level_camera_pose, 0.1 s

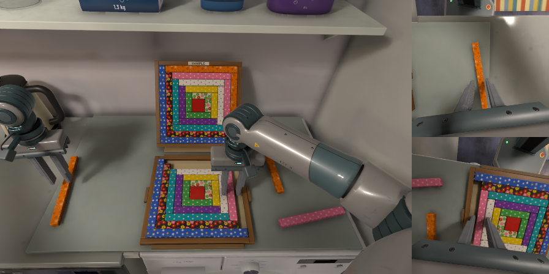R 88 596 395, 0 100 0, -100 0 -2, 31. L -407 576 413, 0 100 0, -99 0 -16, 33. Base. Camera 1492, 2 70 72, 100 -2 0
R522649349500600500400500498031 L398644353500600500401500484033 B500500500

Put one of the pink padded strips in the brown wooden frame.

R522649349500600500400500498036
